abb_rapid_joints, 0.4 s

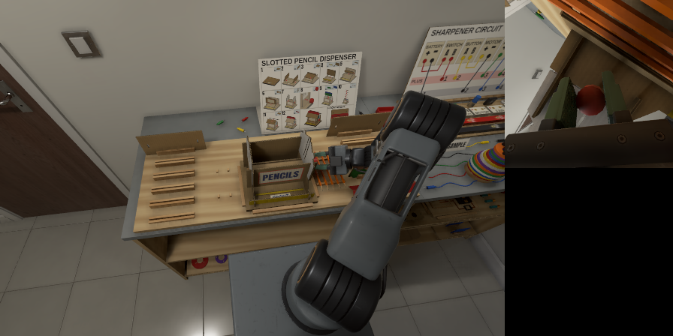R joints 41 52 102 65 73 -22, 471 -140 90, 39 81 -44, -74 -1 -67, 32. Torso joints 586. Base. Head -8 55. Camera 12 156 753, 57 -8 -82, -14 -99 0
MoveAbsJ [40.9,52.4,102.3,65.2,72.6,-22.4], vmax, fine, tool0;
g_MoveTo 32.4;
Set_torso [585.5];
Set_base [0.0,0.0,0.0];
Set_head [-8.1,54.9];

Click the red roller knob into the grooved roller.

MoveAbsJ [40.7,52.6,102.5,65.5,72.4,-22.8], vmax, fine, tool0;
g_MoveTo 0.0;
Set_base [0.2,0.0,0.0];
